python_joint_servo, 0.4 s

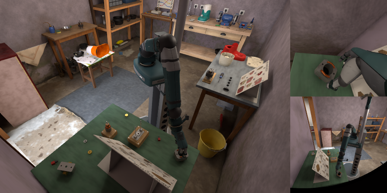R joints -82 56 97 -11 4, 126 609 86, -4 2 -100, 19 98 1, 53, tips 15 0 124, 15 93 125, 6 44 74. Torso joints 788. Base. Camera 508 912 883, -33 -67 -67, -91 42 2
arm.servo_j([-1.435, 0.972, 1.698, -0.185, 0.069])
arm.gripper.move(0.053)
arm.move_thumb(0.015, 0.000, 0.124)
arm.move_index(0.015, 0.093, 0.125)
arm.move_middle(0.006, 0.044, 0.074)
torso.move(0.788)
base.move(0.000, 0.000, 0.000)

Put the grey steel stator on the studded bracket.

arm.servo_j([-1.454, 1.002, 1.660, -0.169, 0.120])
